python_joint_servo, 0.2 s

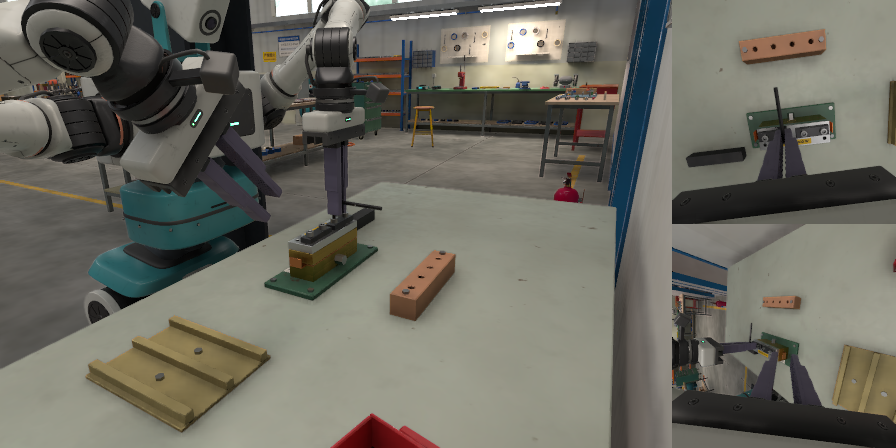R joints 109 65 -94 86 -42 86 25, 469 -243 994, -1 70 -71, -1 -71 -70, 23. L joints 131 5 -120 90 -45 71 68, 419 -1 914, -1 0 -100, 4 -100 0, 5. Torso joints 236. Base. Camera 819 -623 1137, -52 79 -33, 84 54 -3
right.servo_j([1.894, 1.128, -1.644, 1.493, -0.726, 1.493, 0.435])
right.gripper.move(0.023)
left.servo_j([2.294, 0.095, -2.102, 1.577, -0.792, 1.243, 1.179])
left.gripper.move(0.005)
torso.move(0.236)
base.move(0.000, 0.000, 0.000)

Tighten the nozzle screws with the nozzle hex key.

right.servo_j([1.894, 1.126, -1.644, 1.491, -0.725, 1.493, 0.434])
left.servo_j([2.264, 0.108, -2.078, 1.574, -0.818, 1.255, 1.060])
left.gripper.move(0.000)
